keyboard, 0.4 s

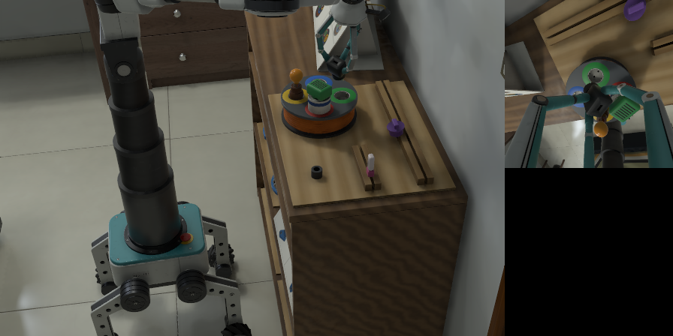R 171 996 1590, -8 98 20, -69 9 -72, 28, tips 0 -4 197, 26 15 199, -23 14 199. Base. Camera 1174, -3 64 77, 100 5 0

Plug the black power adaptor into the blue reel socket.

> a21 f17 w43 k14 e2 j9 x15 index -1 0 0 middle 1 0 0
